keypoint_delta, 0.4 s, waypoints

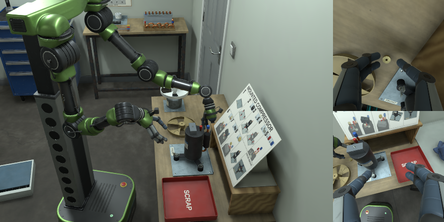R -7 916 1089, 71 71 -6, -9 0 -100, 75, tips 0 -47 145, 12 46 147, -12 46 147. L 251 1138 1389, -1 100 3, 41 3 -91, 36, tips 0 27 145, 12 -26 146, -12 -26 147. Base. Camera 2017, 0 59 81, 100 -1 0

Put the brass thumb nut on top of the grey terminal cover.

R500500500501500504500500495t500501500i500500500m500500500 L482542497500499495496499503t500500500i500500501m500500500 B500500500
